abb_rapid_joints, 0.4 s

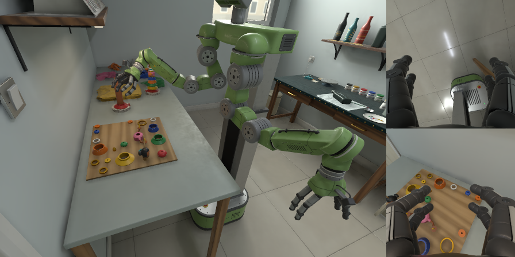R joints 17 -29 94 64 71 -105 87, 586 -189 265, 70 43 -58, 52 -85 0, 67, tips 18 -41 147, 18 41 147, -18 41 146, -18 -41 146. L joints 96 -11 80 53 57 -144 119, 28 659 124, -2 19 -98, 93 -36 -9, 126, tips 18 74 147, 18 -74 147, -18 -74 147, -18 74 147. Torso joints 646. Base. Camera 556 833 664, -31 -77 -56, -94 35 4
T_ROB_R: MoveAbsJ [16.8,-29.5,94.3,64.0,70.7,-104.6,87.1], vmax, fine, tool0;
T_ROB_R: g_MoveTo 66.7;
T_ROB_R: Set_thumb [18.4,-41.4,146.7];
T_ROB_R: Set_index [18.4,41.3,146.8];
T_ROB_R: Set_middle [-18.4,41.2,146.4];
T_ROB_R: Set_ring [-18.4,-41.2,146.4];
T_ROB_L: MoveAbsJ [96.4,-10.9,80.1,52.5,56.8,-144.0,119.2], vmax, fine, tool0;
T_ROB_L: g_MoveTo 126.1;
T_ROB_L: Set_thumb [18.4,74.0,146.6];
T_ROB_L: Set_index [18.4,-74.1,146.5];
T_ROB_L: Set_middle [-18.4,-74.1,146.5];
T_ROB_L: Set_ring [-18.4,74.1,146.5];
Set_torso [646.3];
Set_base [0.0,0.0,0.0];

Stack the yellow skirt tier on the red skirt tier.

T_ROB_R: MoveAbsJ [3.8,-22.5,88.6,58.7,64.5,-96.8,84.3], vmax, fine, tool0;
T_ROB_R: g_MoveTo 66.9;
T_ROB_R: Set_thumb [18.4,-41.1,146.7];
T_ROB_R: Set_index [18.4,41.1,146.9];
T_ROB_R: Set_middle [-18.4,41.5,146.5];
T_ROB_R: Set_ring [-18.4,-41.5,146.4];
